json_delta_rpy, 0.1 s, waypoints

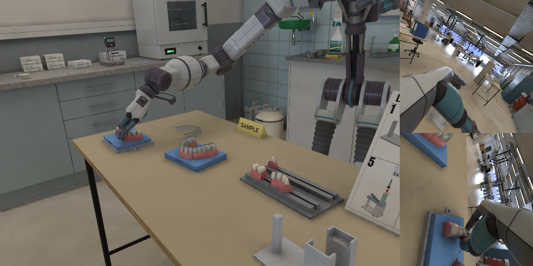R 730 -598 57, 35 -55 -76, 85 53 1, 10, tips 22 37 153, 23 80 155, 9 56 78. L 715 221 464, 43 -81 -39, -89 -45 -5, 119, tips 21 13 152, 30 -130 154, 6 -130 154. Camera 1411 376 449, -71 -61 -34, -64 77 -6

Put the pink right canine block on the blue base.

{"right": {"position": {"x": 0.3, "y": -0.5, "z": -4.1}, "rotation": {"roll": -0.2, "pitch": 0.6, "yaw": 0.1}, "grip": 0.00, "thumb": {"thumb_x": 1.2, "thumb_y": 8.0, "thumb_z": -2.0}, "index": {"index_x": 1.3, "index_y": -6.9, "index_z": -1.6}, "middle": {"middle_x": 0.0, "middle_y": -0.9, "middle_z": 0.8}}, "left": {"position": {"x": 0.4, "y": 0.4, "z": -0.8}, "rotation": {"roll": 0.0, "pitch": 0.2, "yaw": 0.1}}}
